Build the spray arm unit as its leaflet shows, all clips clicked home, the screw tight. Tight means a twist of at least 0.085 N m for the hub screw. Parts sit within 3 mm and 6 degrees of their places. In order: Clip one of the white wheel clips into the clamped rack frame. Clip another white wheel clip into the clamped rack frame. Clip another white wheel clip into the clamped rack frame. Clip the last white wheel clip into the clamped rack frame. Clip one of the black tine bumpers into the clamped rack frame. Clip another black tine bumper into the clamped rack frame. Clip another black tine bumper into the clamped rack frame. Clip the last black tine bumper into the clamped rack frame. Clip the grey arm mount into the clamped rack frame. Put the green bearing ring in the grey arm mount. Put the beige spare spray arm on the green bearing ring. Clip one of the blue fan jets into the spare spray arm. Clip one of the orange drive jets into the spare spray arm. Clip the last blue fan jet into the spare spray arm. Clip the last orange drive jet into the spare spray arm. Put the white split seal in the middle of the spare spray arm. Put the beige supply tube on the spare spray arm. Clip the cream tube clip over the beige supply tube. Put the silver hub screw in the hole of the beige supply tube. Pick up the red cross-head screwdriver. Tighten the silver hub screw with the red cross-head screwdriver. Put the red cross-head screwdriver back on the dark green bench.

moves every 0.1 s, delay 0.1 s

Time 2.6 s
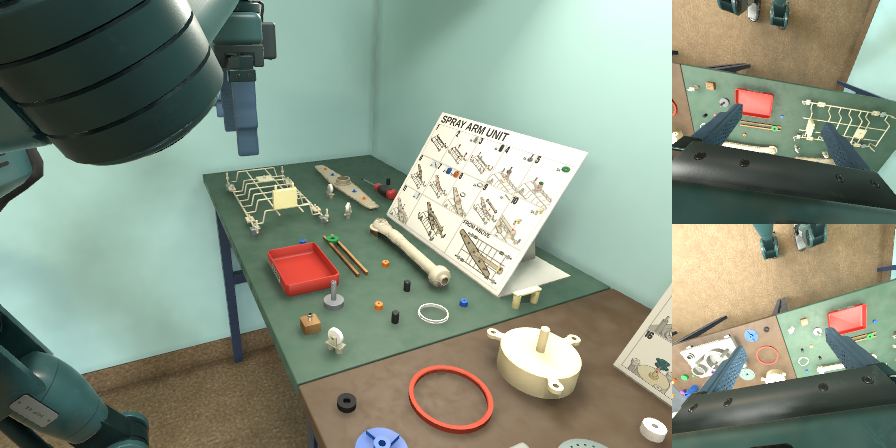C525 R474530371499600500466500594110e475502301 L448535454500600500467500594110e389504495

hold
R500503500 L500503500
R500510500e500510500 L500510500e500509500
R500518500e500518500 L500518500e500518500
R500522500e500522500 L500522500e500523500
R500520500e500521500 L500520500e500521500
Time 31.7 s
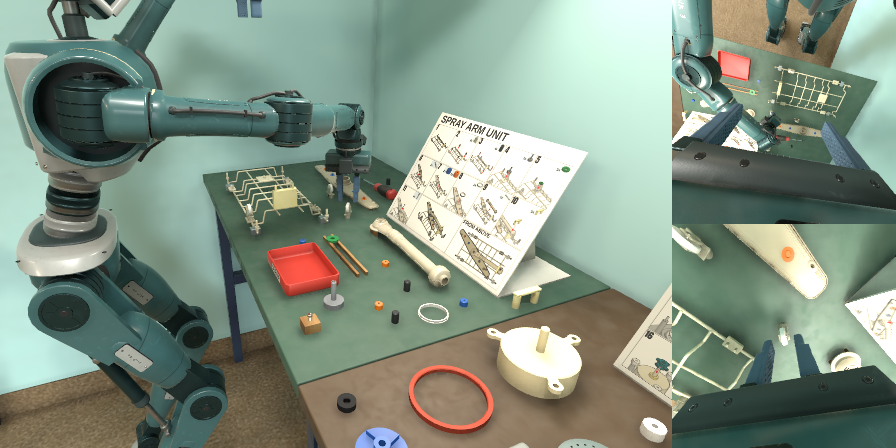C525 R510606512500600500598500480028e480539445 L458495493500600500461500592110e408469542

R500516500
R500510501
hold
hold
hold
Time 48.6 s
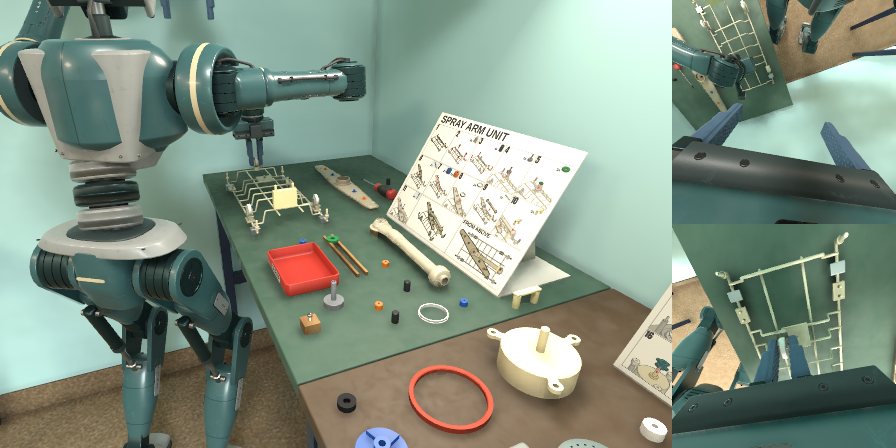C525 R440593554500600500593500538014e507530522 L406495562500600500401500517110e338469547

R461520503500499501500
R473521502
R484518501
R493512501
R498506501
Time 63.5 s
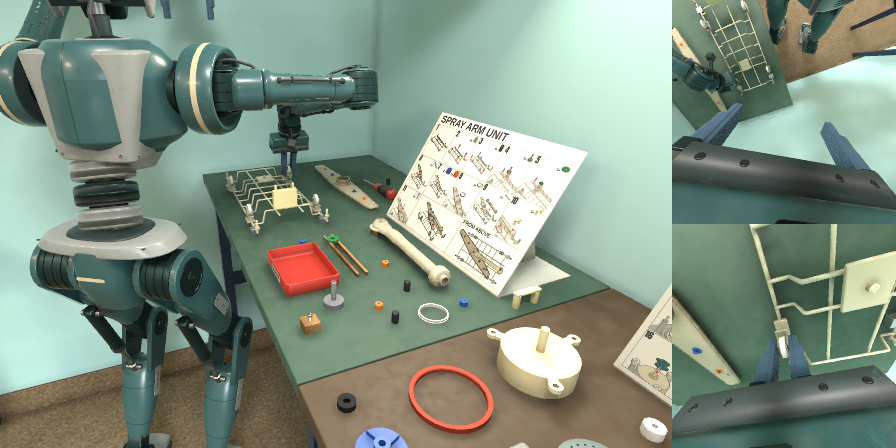C525 R464605574490597523408500461014e515532506 L406495562500600500401500517110e338469547

R500505500
R500505500
R500505500
R500505500
R500505501
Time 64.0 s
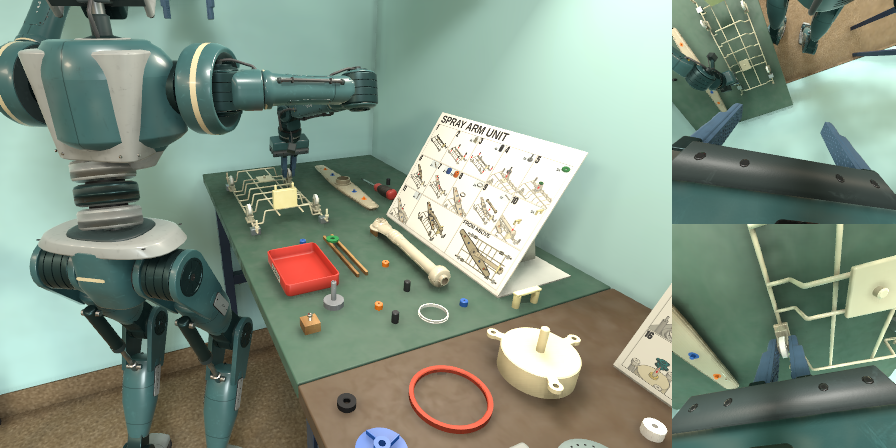C525 R464608574490597523408500461014e515533506 L406495562500600500401500517110e338469547

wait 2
R500503501501500500514
R500502501500500500511
hold
R500501501
R500498501
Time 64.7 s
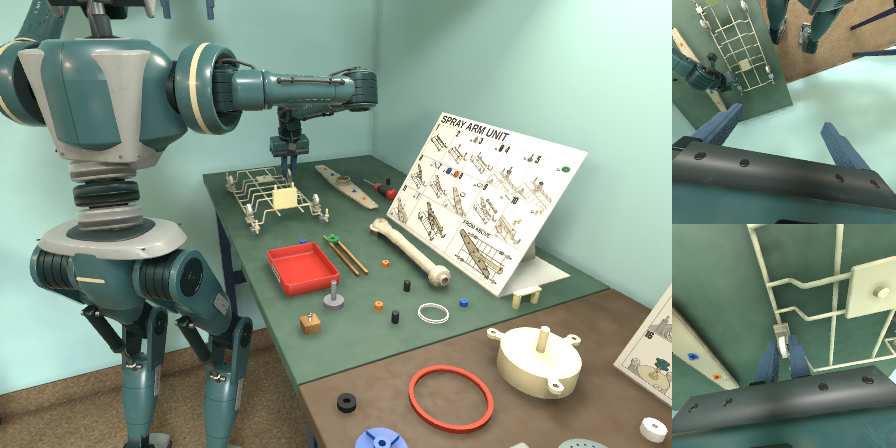C525 R464608574490597522408499462014e515533506 L406495562500600500401500517110e338469547

R500494500
R500486500
R501480500
R504479500500502499500
R508481500500504499500
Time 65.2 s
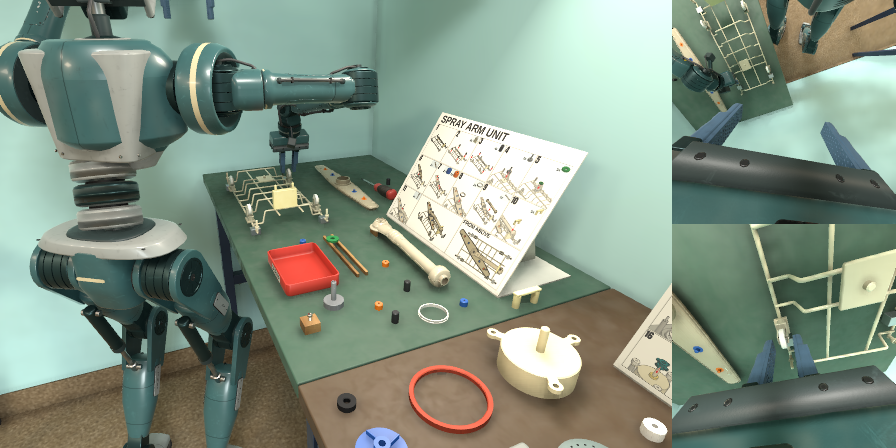C525 R464603574490597523408500461025e515532505 L406495562500600500401500517110e338469547

R516487501499509500500
R525493502498514500500
R532498502497517499500e504496491
R534500502497518499500e503497492
R534502501497519500500e503499492
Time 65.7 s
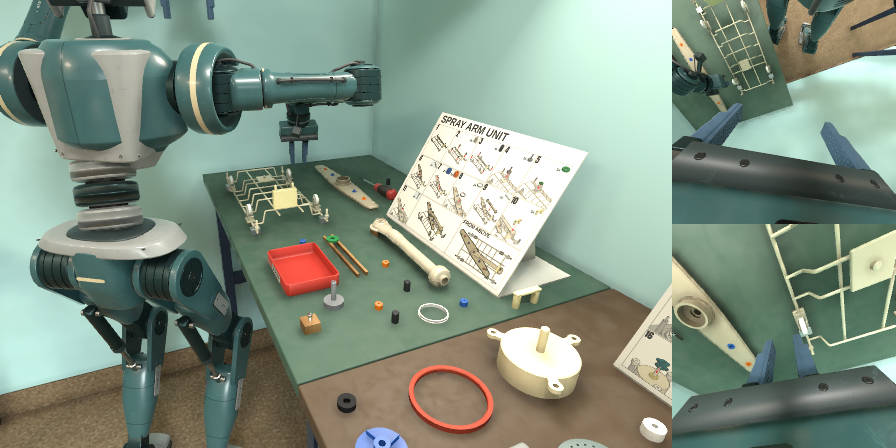C525 R474597575495598522402500479025e516530501 L406495562500600500401500517110e338469547

R534504501497519500500e503501493
R534504502497519500500e502501495
R534504501497519500500e502500496
R535503501497519500500e501500497
R534503501498519500500e501500499
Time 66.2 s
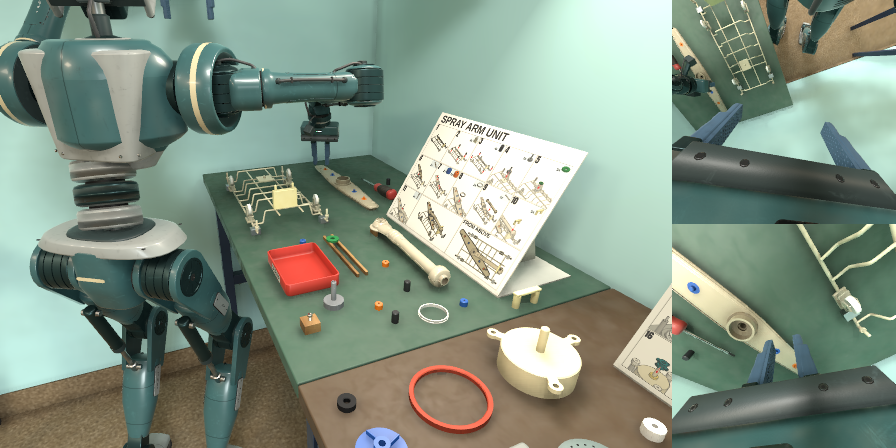C525 R494599575502599516402500517025e517530498 L406495562500600500401500517110e338469547

R534504502498519501500
R534504501497519501500
R534504501497519501500
R533504502498519501500
R533503502498519502500
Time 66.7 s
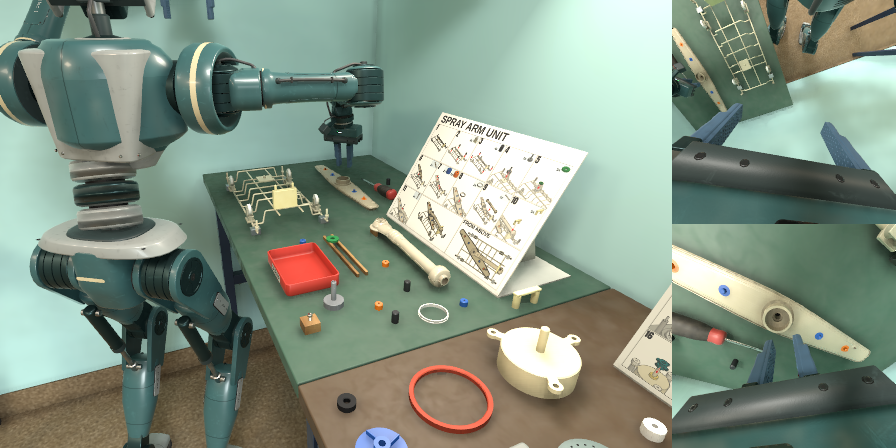C525 R510601576505599510412500547025e517530498 L406495562500600500401500517110e338469547

R532503501498518502500
R533504501498519502500
R532504501498519502500
R532503502498518502500
R532504501498518502500
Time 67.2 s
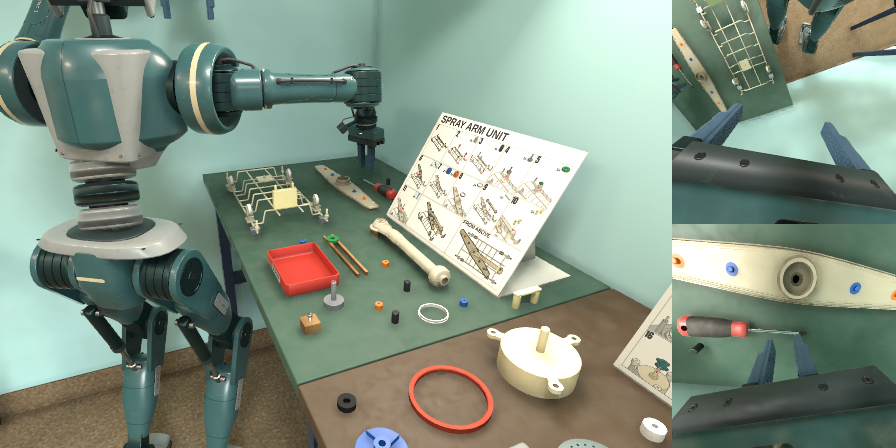C525 R527602576503600505433499575025e516531502 L406495562500600500401500517110e338469547

R531504501498518502500
R529505501499517502500
R522506502499512501500
R514508501499508500500
R506507501
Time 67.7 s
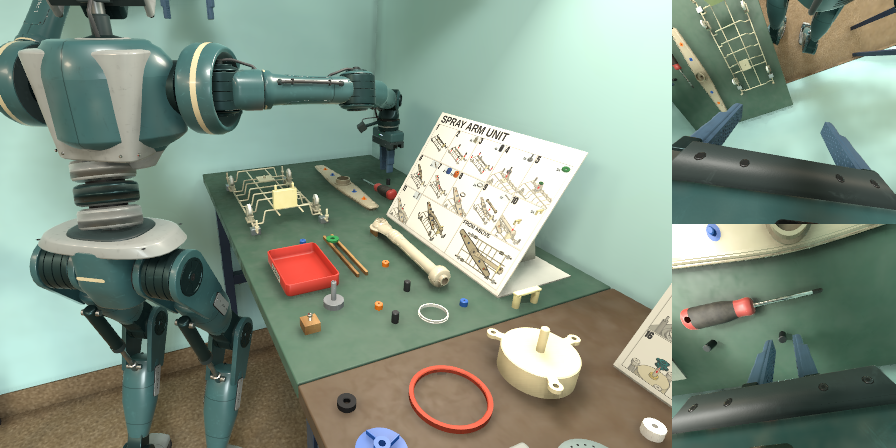C525 R543605577500600501458499591025e513534510 L406495562500600500401500517110e338469547

R502506500500501500500
hold
hold
hold
hold
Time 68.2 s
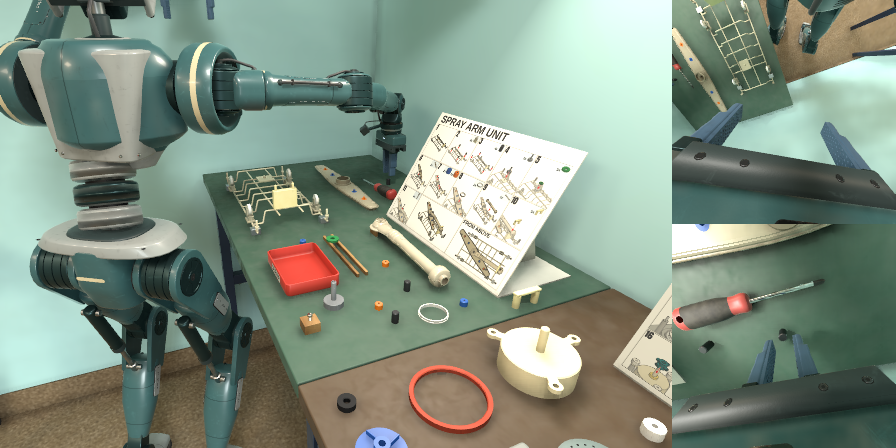C525 R544607577500600500461500592025e512535512 L406495562500600500401500517110e338469547

R500505500
R500510499
R500515499
R500517499
R499513500
R499508500
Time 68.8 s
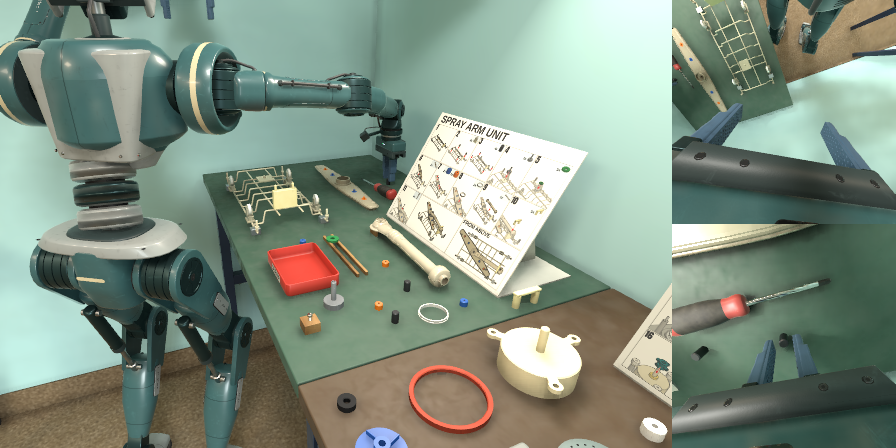C525 R544613577500600500461500592025e511538513 L406495562500600500401500517110e338469547

R500503500
hold
hold
R500500500500500500474
hold
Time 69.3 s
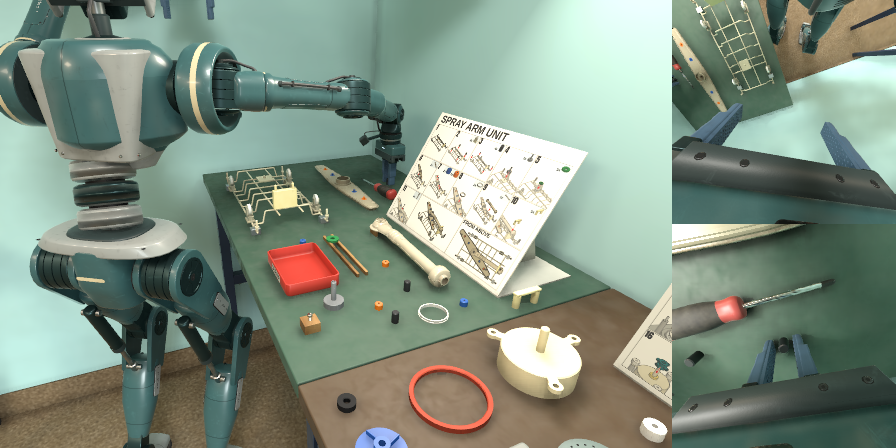C525 R544615577500600500461500592025e511539513 L406495562500600500401500517110e338469547

hold
hold
hold
hold
R500496500
R500491500e501491498
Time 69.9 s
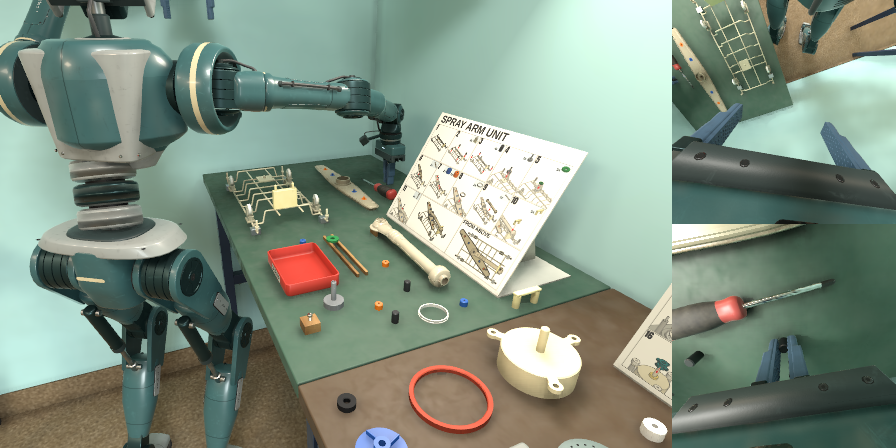C525 R544615577500600500461500592012e511539513 L406495562500600500401500517110e338469547

R500484500e503489499
R499478500
R494476500
R487478501
R472485504
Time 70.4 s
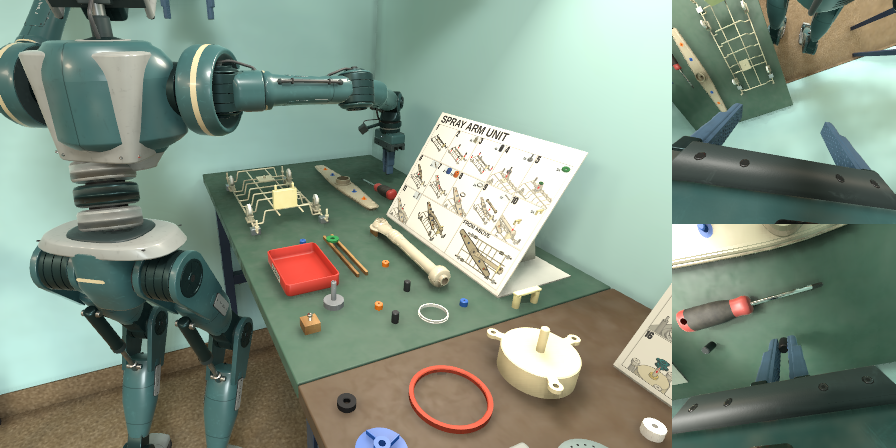C525 R542605577500600501461500592012e513534510 L406495562500600500401500517110e338470547

R459491506
R450495507
R446497507
R444497508
R444497508
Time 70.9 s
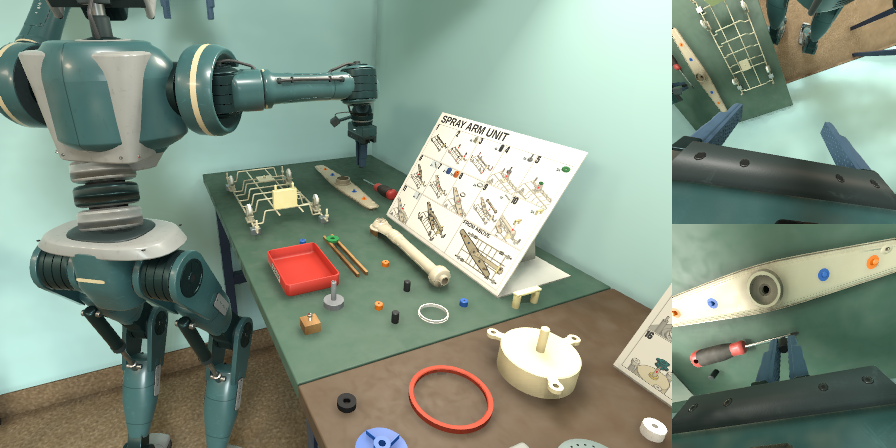C525 R519601580501600500461500592012e514531507 L406495562500600500401500517110e338470547

R445497508
R443497508e493496516
R443498508e491495518
R444498508500500501500
R445498508
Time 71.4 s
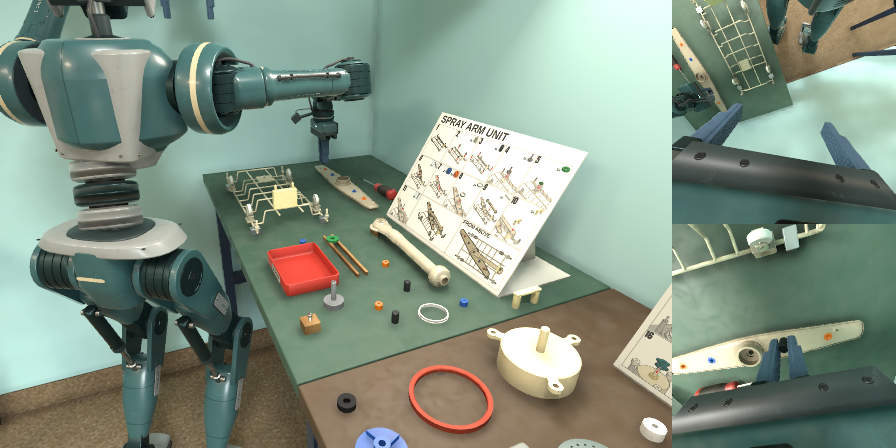C525 R489600585501600500461500592012e511529514 L406495562500600500401500517110e338469547

R444497508
R446498507
R451500506
R464503504
R477505503
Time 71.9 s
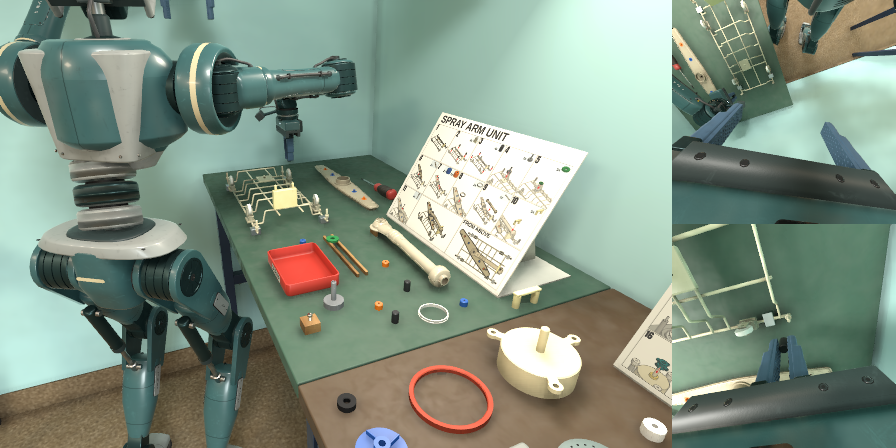C525 R461599589500600500461500592012e502529529 L406495562500600500401500517110e338469547

R489506502e494498506
R497505501e499500502
hold
hold
R500500500
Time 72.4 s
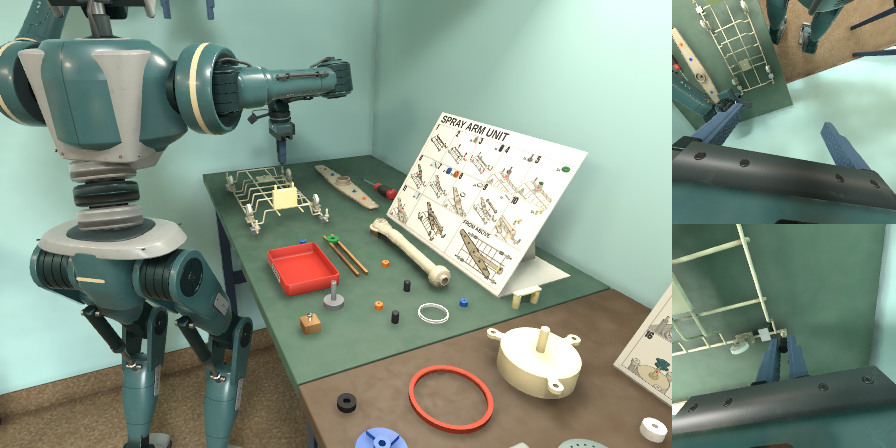C525 R458601589500600500461500592012e500530530 L406495562500600500401500517110e338469547

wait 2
R501503500
R501505500
R500506500
R500506500
R500506500
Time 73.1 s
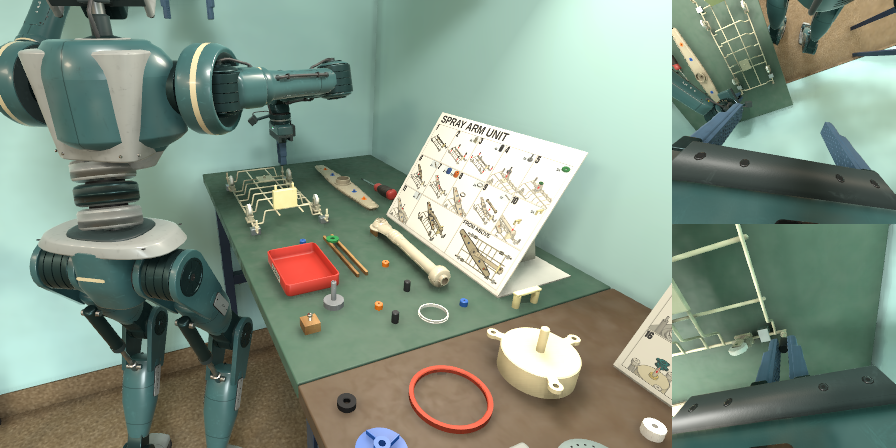C525 R458603589500600500461500592012e500531530 L406495562500600500401500517110e338469547

R500506500
R500506500
R500506500
R500505500
R500505500
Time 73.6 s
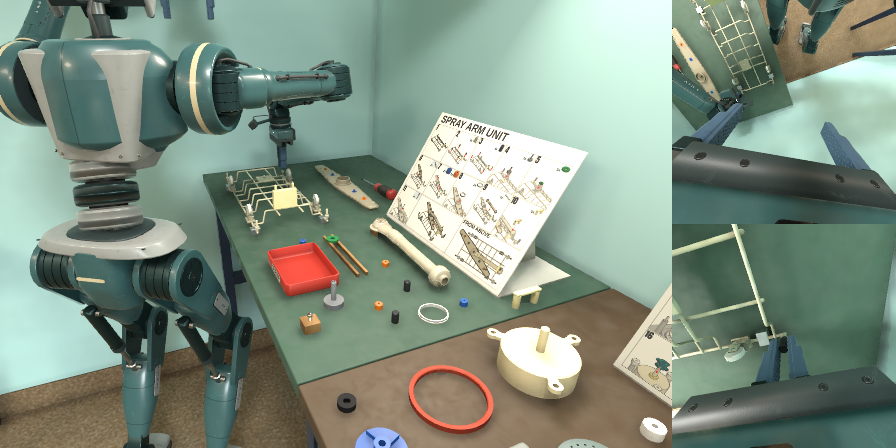C525 R458606589500600500461500592012e500532531 L406495562500600500401500517110e338469547

R500506500
R500506500
R500505500
hold
hold
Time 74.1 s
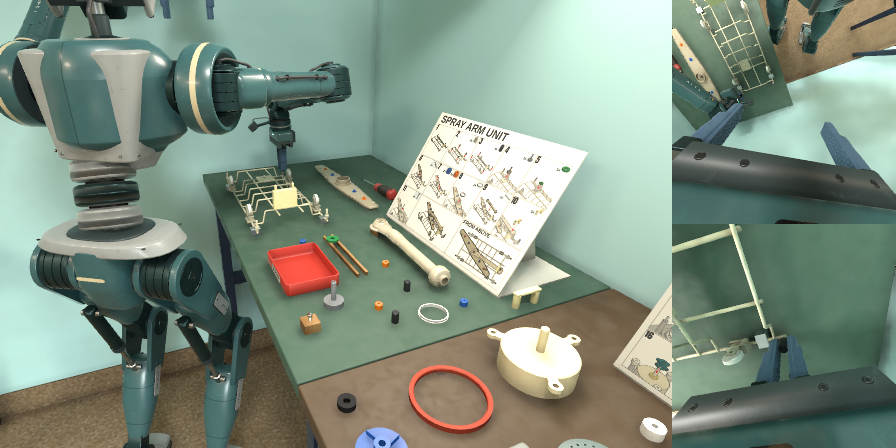C525 R458607589500600500461500592012e500533531 L406495562500600500401500517110e338469547

R500503500500500500515
R500502500500500500511
hold
R500499500
R500497500
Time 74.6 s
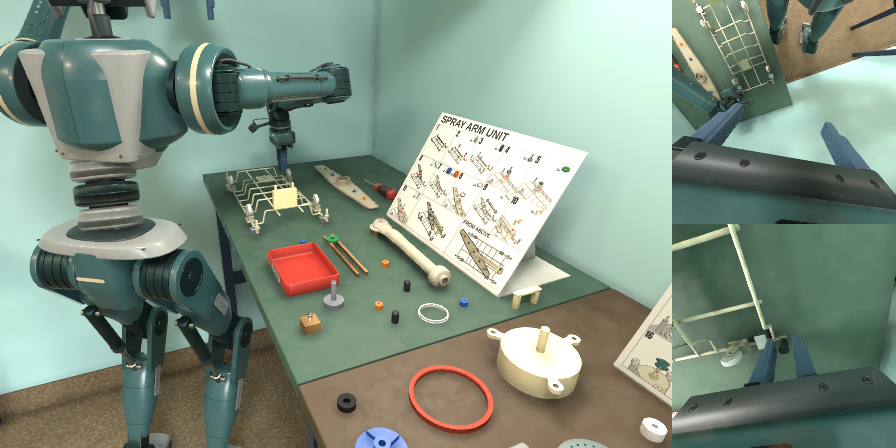C525 R458608589500600500461500592023e500533531 L406495562500600500401500517110e338469547

R500494500
R500490500
R501486500500500500503
R505483498
R511483496
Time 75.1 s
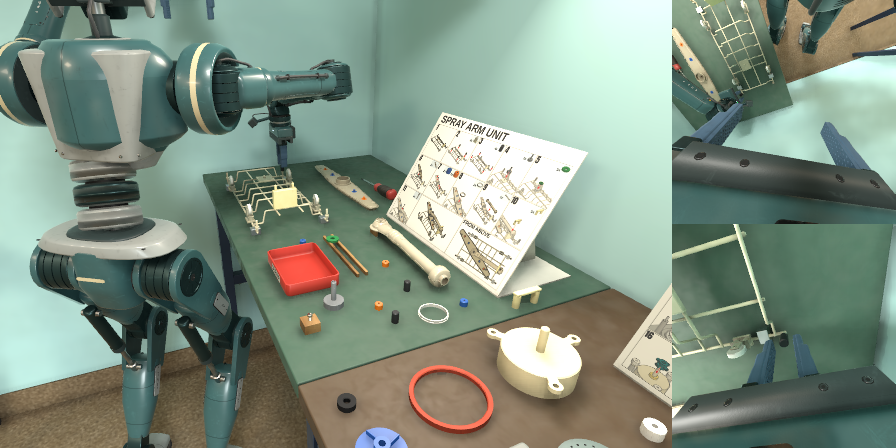C525 R458603589500600500461500592026e500531530 L406495562500600500401500517110e338469547

R523487490
R534492485e518492475
R544497481
R548501480
R551503479
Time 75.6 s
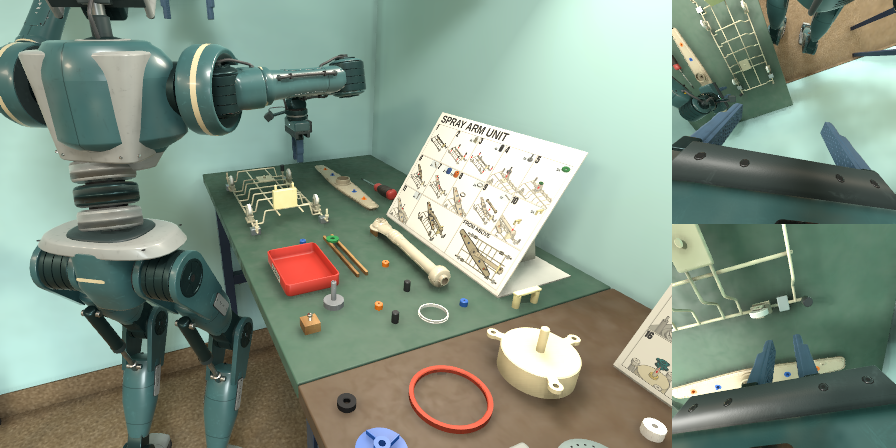C525 R477598581500600500461500592026e510528516 L406495562500600500401500517110e338470547

R550504479
R550505478
R550505478
R551504478
R550504479
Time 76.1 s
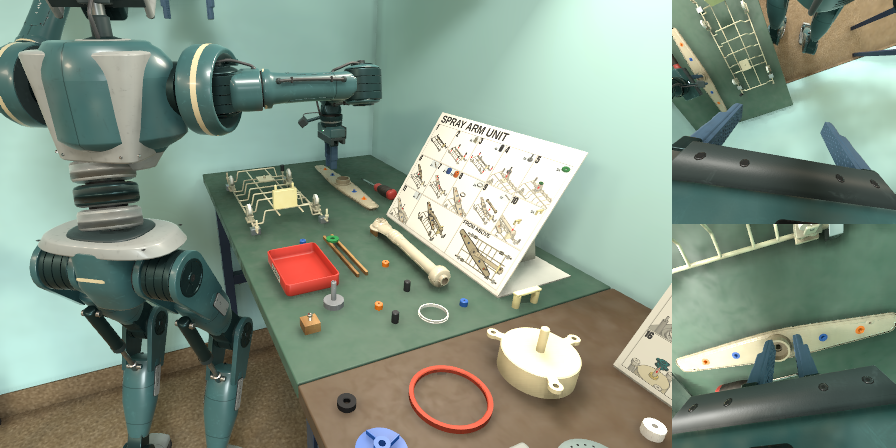C525 R503601569500600500461499592026e517530498 L406495562500600500401500517110e338470547

R550504479
R550504479e505499479
R550504478
R550504478
R550505478499500500500
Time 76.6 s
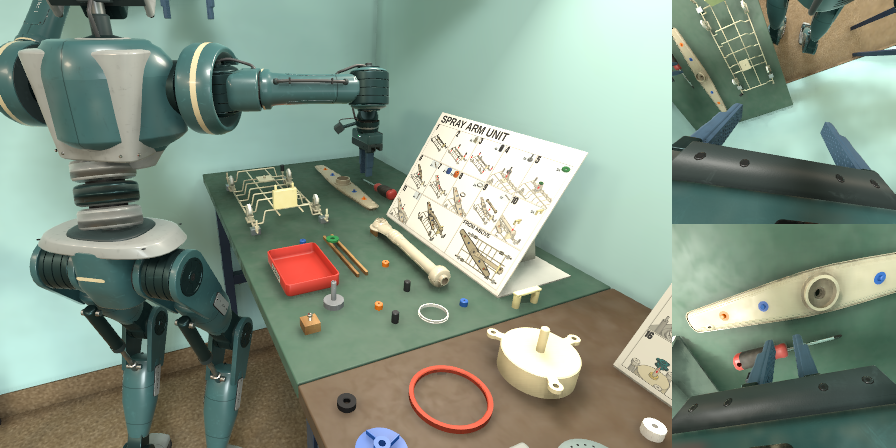C525 R527602559499600500461499592026e519530488 L406495562500600500401500517110e338469547

R550504479
R547504480
R543505481
R532507486
R521508491
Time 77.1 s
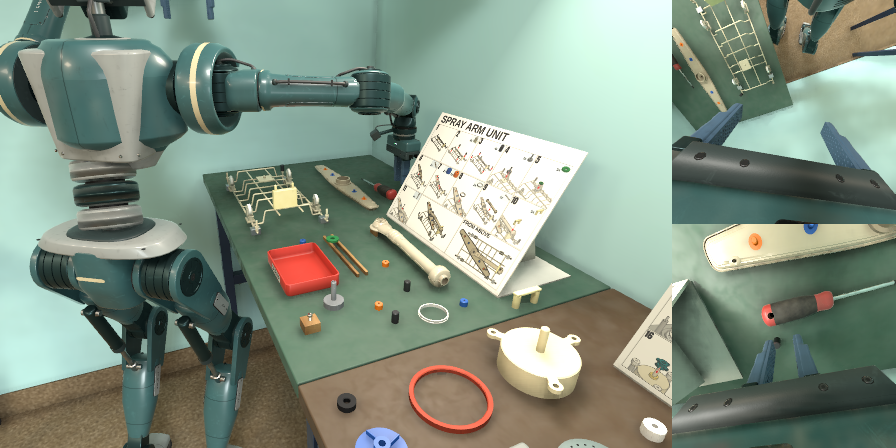C525 R552605548499600500461500592026e519532484 L406495562500600500401500517110e338469547

R509507496
R503505499
R500503500
hold
hold
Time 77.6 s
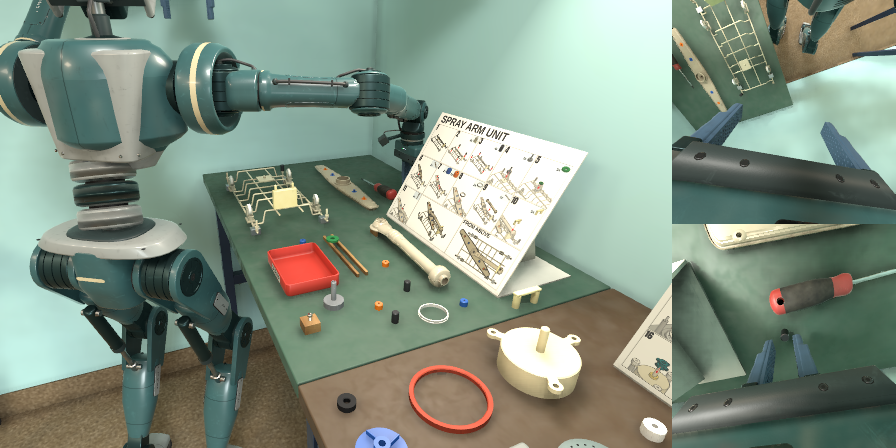C525 R555608547499600500461500592026e519532485 L406495562500600500401500517110e338469547

R499505501
R499510501
R499515501
R499516501500500499500
R499512500
R500507500
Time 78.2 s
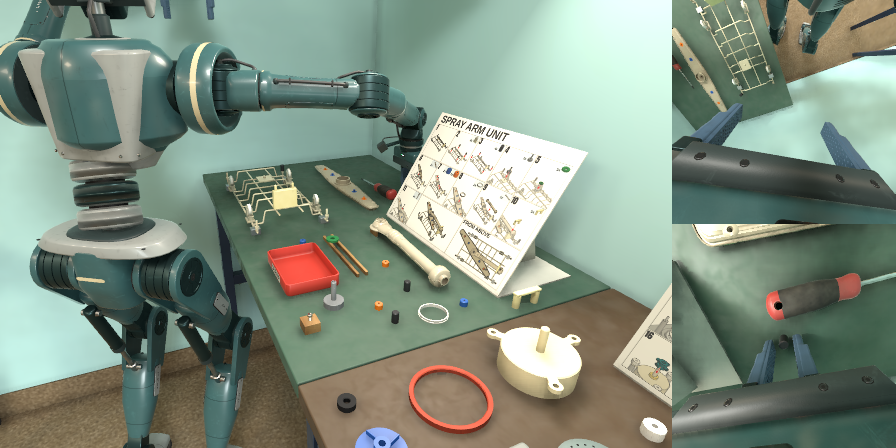C525 R554614547500600500461500592026e519534487 L406495562500600500401500517110e338469547

hold
hold
hold
R500500500500500500474
hold
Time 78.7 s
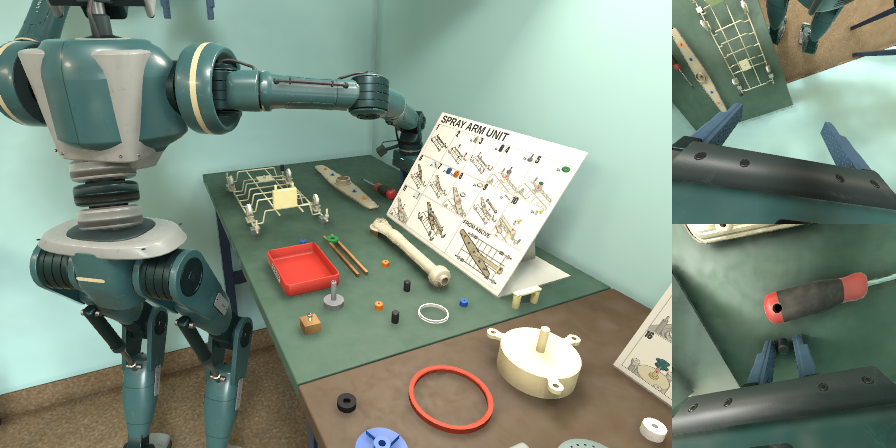C525 R554615547500600500461500592025e519534487 L406495562500600500401500517110e338469547

hold
hold
hold
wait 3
R500496500
R500491500
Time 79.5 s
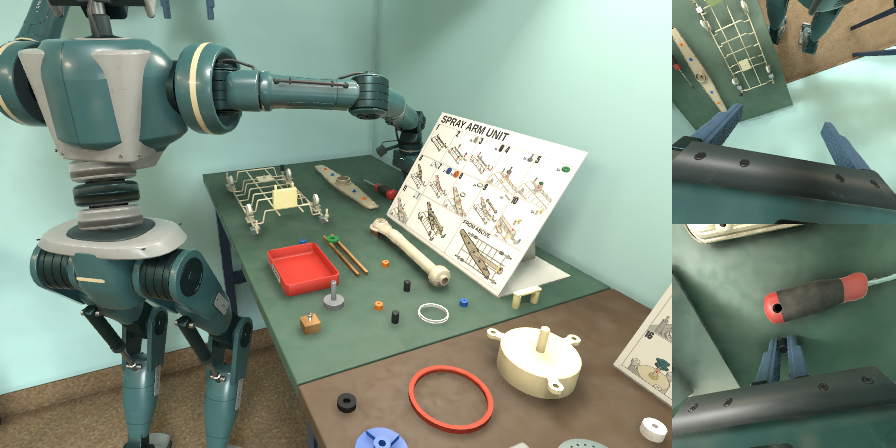C525 R554615547500600500461500592012e519534487 L406495562500600500401500517110e338469547

R500484500
R499479499
R495477501
R489479502
R476483504
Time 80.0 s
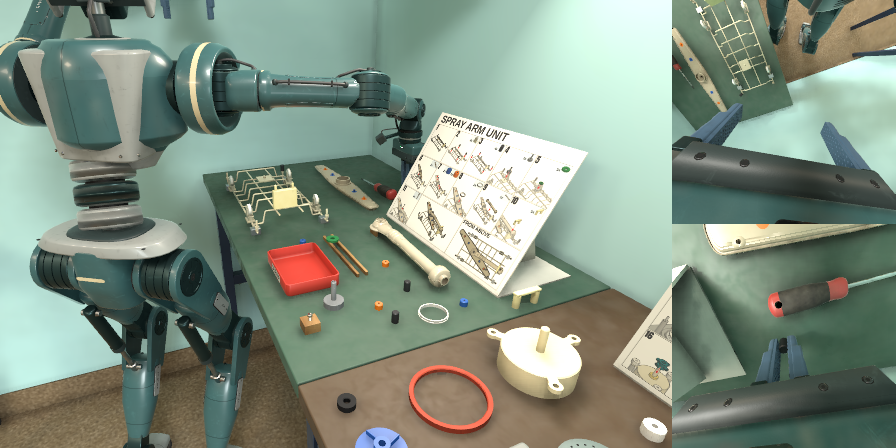C525 R552604548500600500461500592012e519532483 L406495562500600500401500517110e338469547

R463489506
R453493508
R448495510
R446496510
R445496509
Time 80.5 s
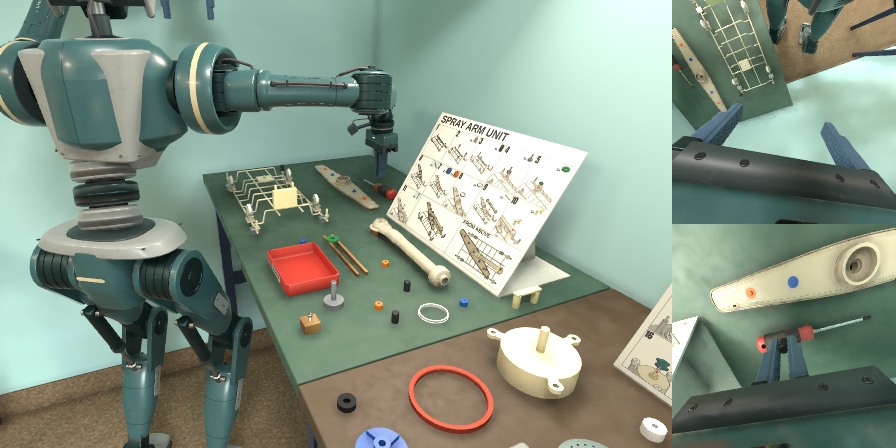C525 R528600552501600500461501592012e519531479 L406495562500600500401500517110e338469547

R446496509e500496507 Le501500500
R447496510501500501500e500495511
R446496510
R446497509
R446496509
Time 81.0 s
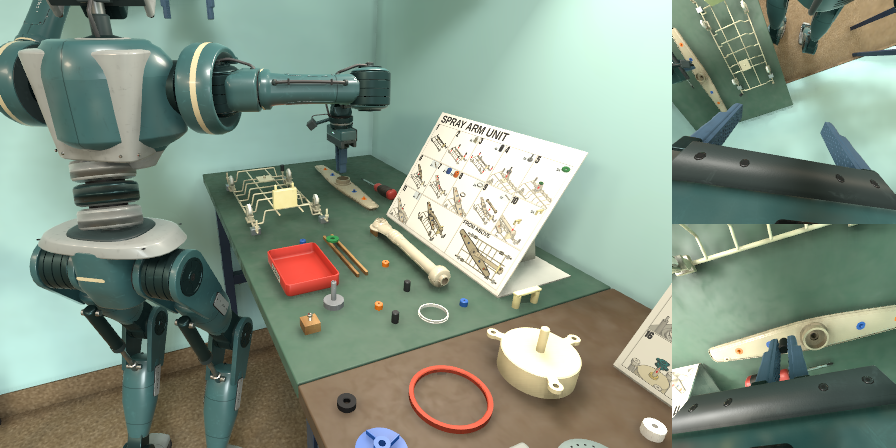C525 R500598557501600500461500592012e519530486 L406495562500600500401500517110e338469547

R446496510
R447496509
R446496509e492495534
R446496510e489493538
R445497510
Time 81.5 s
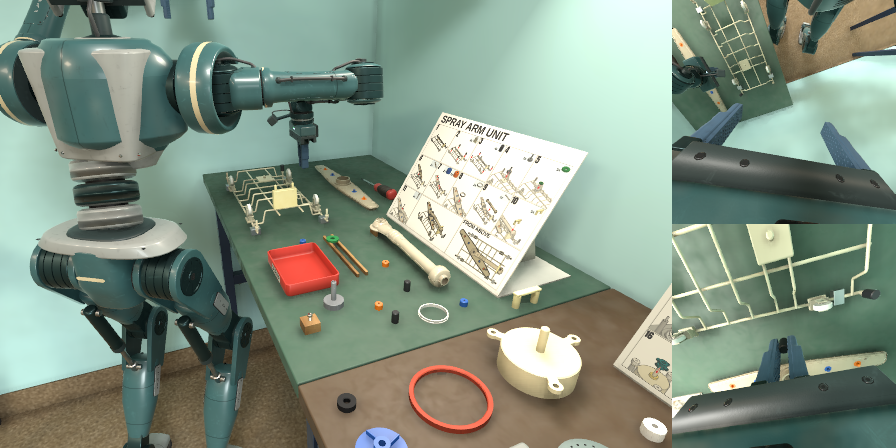C525 R474596561500600500461500592012e517529499 L406495562500600500401500517110e338469547

R445499509500500501500
R445500509
R446501509
R446502509
R446502509e470500540
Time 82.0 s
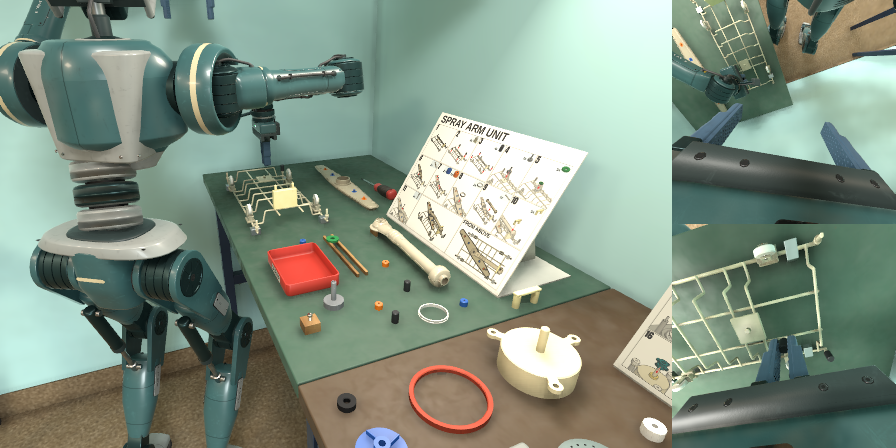C525 R443596567500600500461501592012e504528526 L406495562500600500401500517110e338469547

R446502509e464499540
R449504509
R454506508
R467508506501500501500
R479509503
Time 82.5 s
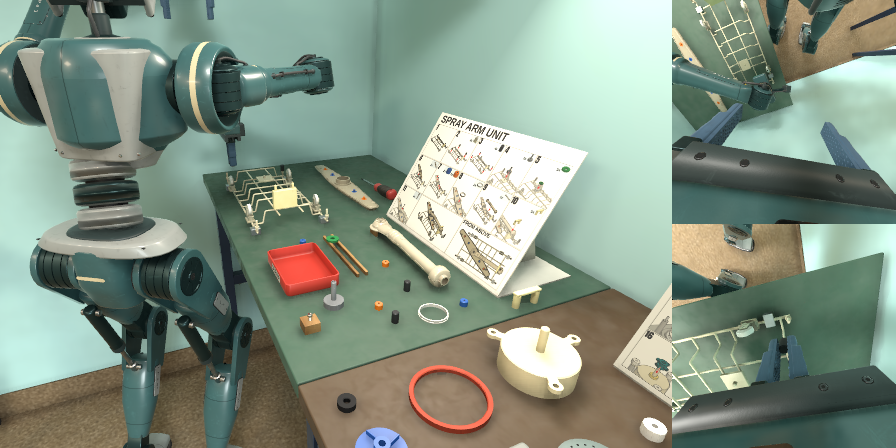C525 R420598571501600500461501592012e489529541 L406495562500600500401500517110e338469547

R490508501
R497506500
hold
hold
hold
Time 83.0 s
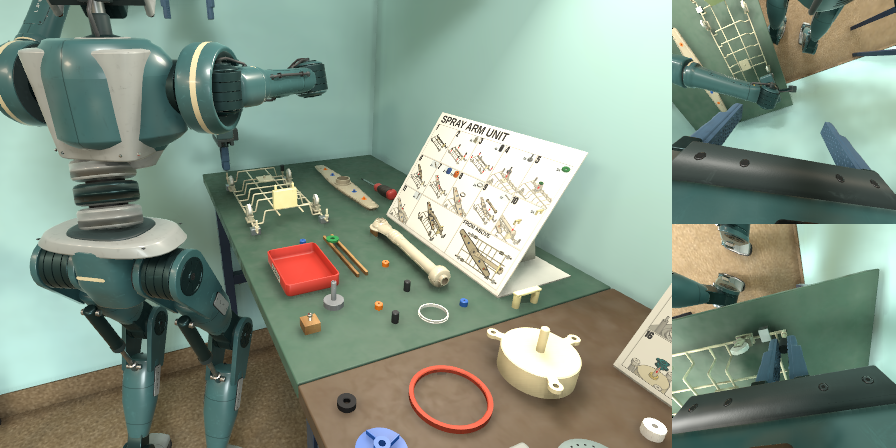C525 R416601572500600500461500592012e484531544 L406495562500600500401500517110e338469547

R501501501
R501503501
R501505500
R501506500
R500506500
R500506500
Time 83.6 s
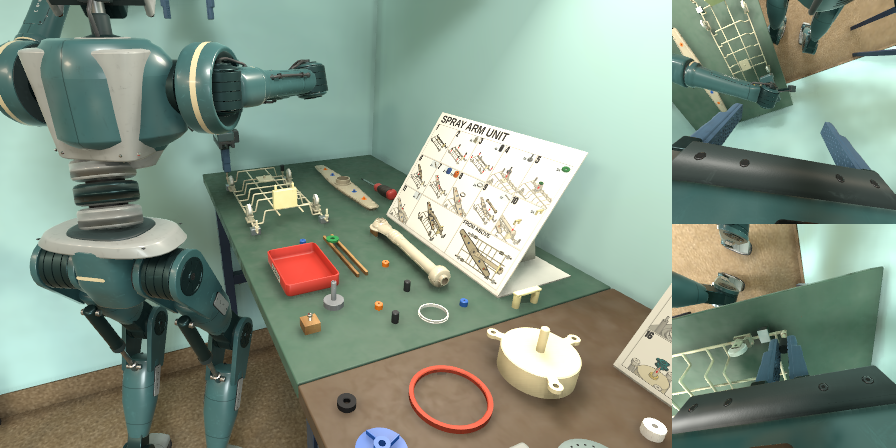C525 R417603572500600500461500592012e484532544 L406495562500600500401500517110e338469547

R500506500
R500506500
R500505500
R500505500
R500506500
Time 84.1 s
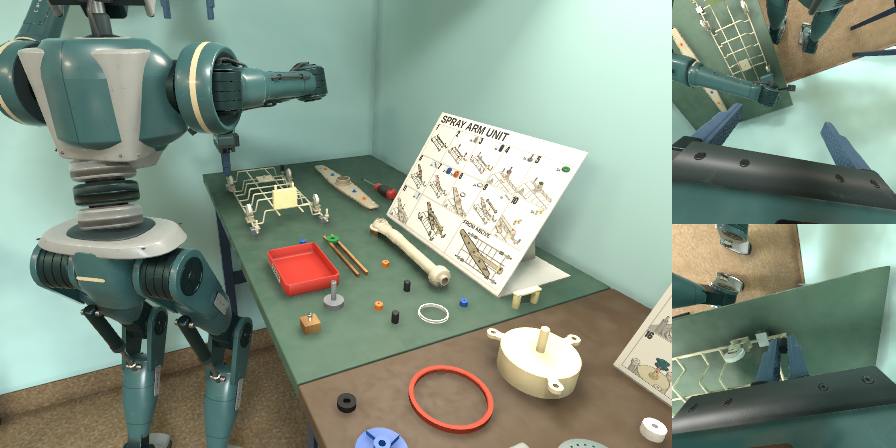C525 R417606572500600500461500592012e484534544 L406495562500600500401500517110e338469547

R500506500
R500505500
hold
hold
hold
R501502500500500500514
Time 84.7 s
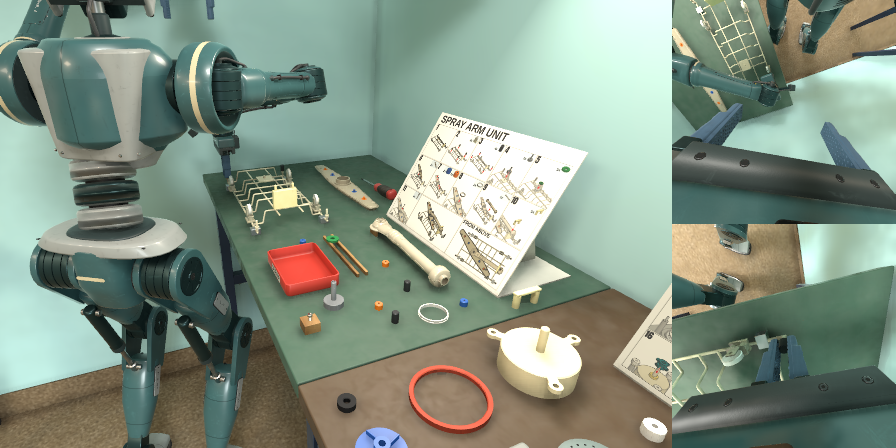C525 R417608572500600500461500592012e484535544 L406495562500600500401500517110e338469547

R501501500500500500511
hold
hold
R500495500
R500490500
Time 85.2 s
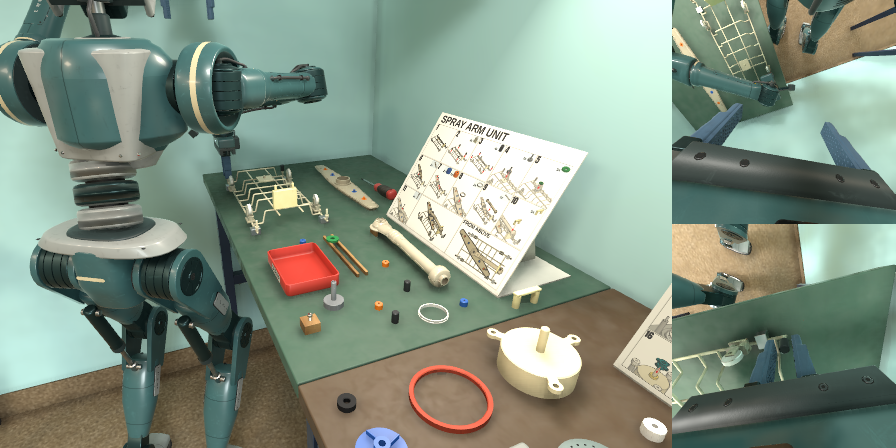C525 R417608572500600500461500592023e484535544 L406495562500600500401500517110e338469547

R500482500
R500478500
R500479500
R500486500
R500493500
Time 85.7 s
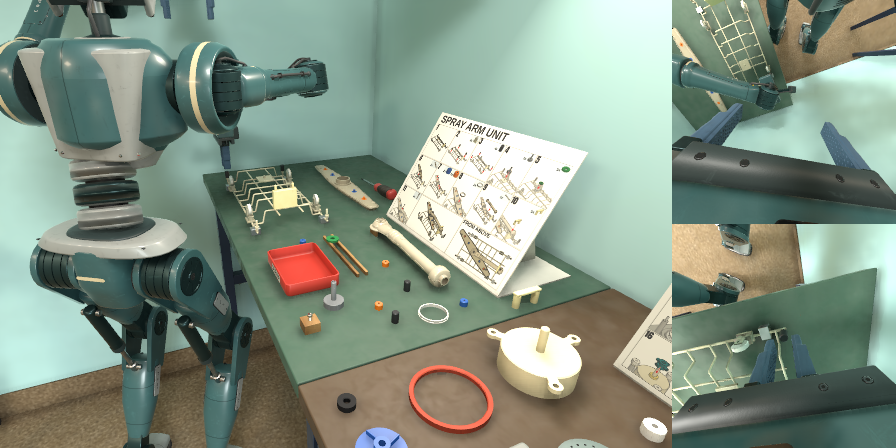C525 R417599572500600500461500592023e485531544 L406495562500600500401500517110e338469547

hold
R500500500
hold
B499500499
B495500492
B487499480
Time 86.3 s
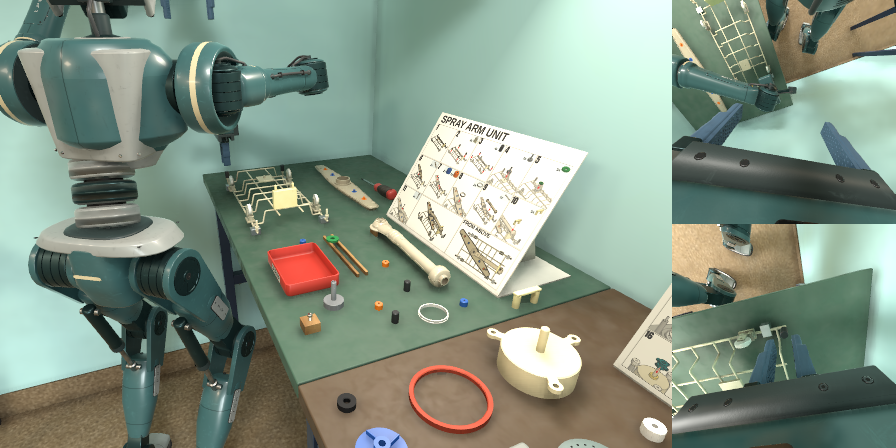C525 R417598571500600500461500592023e485530544 L406495562500600500401500517110e338469547

B477498465
B468498452
B460498441
B455499432
B451499426
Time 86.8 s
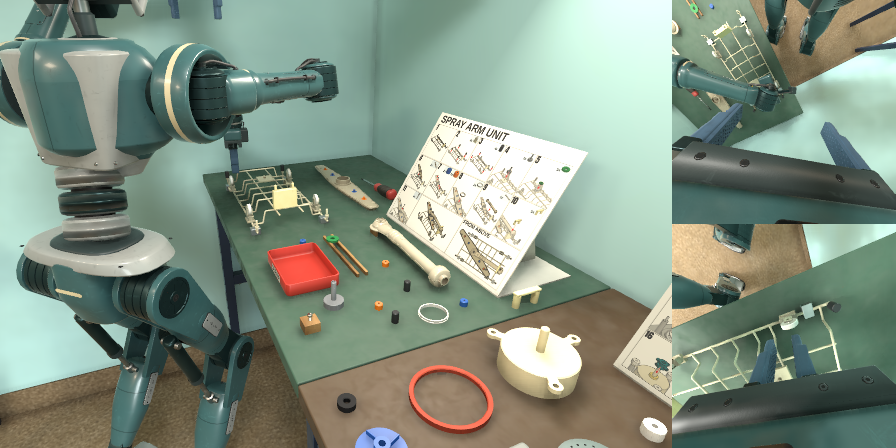C525 R431598546500600500479500598023e493530506 L418495539500600500406500535110e349469537

B449499423
B450498425
B453499429
B458499435
B464499445
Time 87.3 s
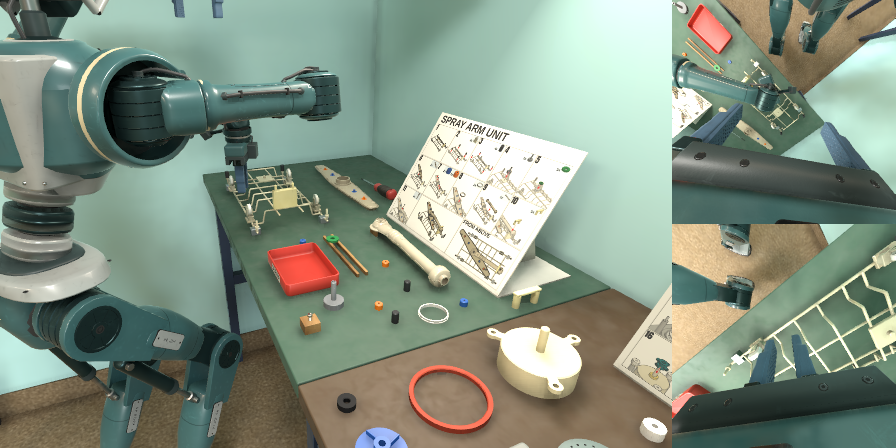C525 R442598510500600501504499600023e493530461 L428495505500600500418500557110e359469522

B472498457
B481499471
B491499485
hold
hold
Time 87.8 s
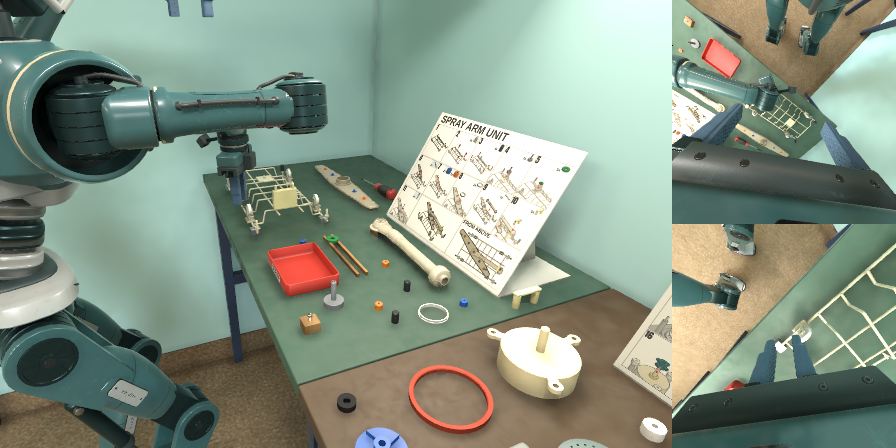C525 R444597492500600501515499599023e487530432 L429495489500600500425500566110e363469512

hold
hold
R500499500
R500498500
R500496500
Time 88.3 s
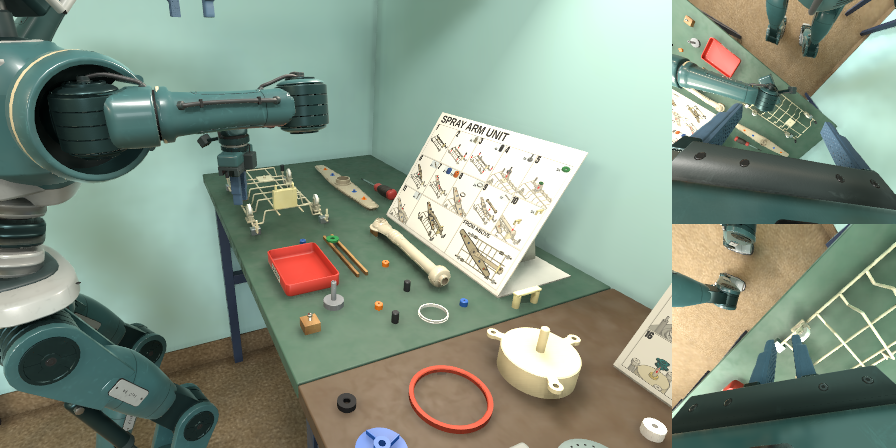C525 R444597492500600500515500599023e487530433 L429495490500600500425500566110e363469512

R501495499
R504495497
R509496494500500500503
R519499486
R529501478
